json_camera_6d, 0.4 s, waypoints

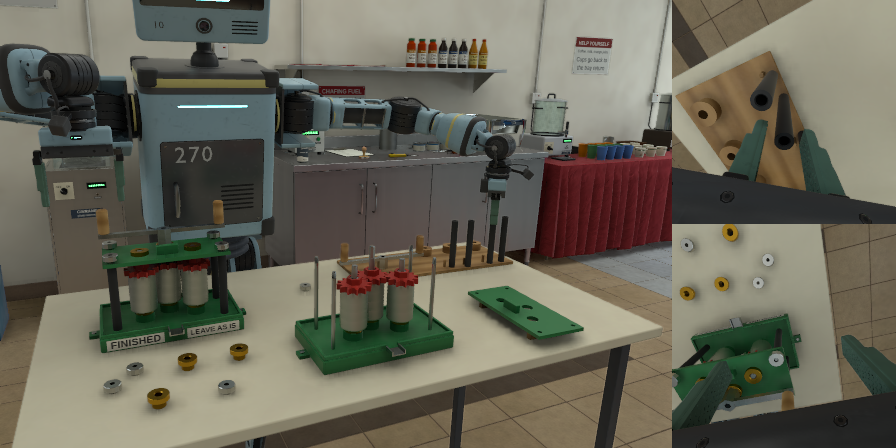R -447 -49 952, -1 96 27, -92 10 -38, 110. L 458 -16 1556, -1 96 26, -27 25 -93, 34. Base. Camera 540, 1 -96 -27
{"right": {"position": [-0.447, -0.049, 0.952], "rotation": [0.394, 0.253, -0.884, -0.919, 0.098, -0.381], "gripper": 0.110}, "left": {"position": [0.458, -0.016, 1.556], "rotation": [0.962, 0.081, -0.260, -0.272, 0.250, -0.929], "gripper": 0.034}, "base": [0.000, 0.000, 0.000]}

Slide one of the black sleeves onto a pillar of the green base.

{"right": {"position": [-0.448, -0.048, 0.952], "rotation": [0.394, 0.253, -0.884, -0.919, 0.098, -0.381], "gripper": 0.110}, "left": {"position": [0.457, 0.012, 1.564], "rotation": [0.962, 0.089, -0.258, -0.273, 0.256, -0.927], "gripper": 0.034}, "base": [0.000, 0.000, 0.000]}
